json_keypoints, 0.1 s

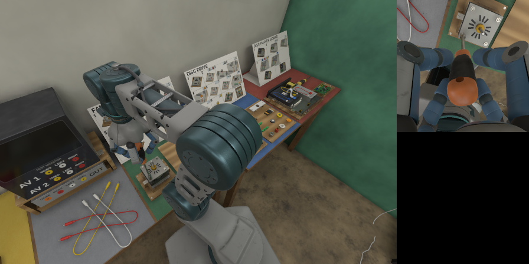R 395 194 1089, 0 0 -100, -11 -99 0, 42, tips 0 -30 157, 31 0 157, 0 31 157, -30 0 157. Base. Camera 13 135 1562, 62 -24 -75, -37 -93 0
{"arm": {"points": [394.8, 194.5, 1209.1, 398.2, 225.2, 1089.0, 391.2, 163.3, 1089.2], "thumb": [0.0, -30.4, 157.2], "index": [30.6, 0.0, 157.2], "middle": [0.0, 30.8, 157.4], "ring": [-30.5, 0.0, 157.5]}, "base": [0.0, 0.0, 0.000]}

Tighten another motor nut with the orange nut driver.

{"arm": {"points": [394.8, 194.5, 1209.1, 382.5, 222.8, 1089.0, 407.2, 165.7, 1089.1], "thumb": [0.0, -30.8, 157.1], "index": [30.4, 0.0, 157.2], "middle": [0.0, 30.7, 157.5], "ring": [-30.3, 0.0, 157.5]}}
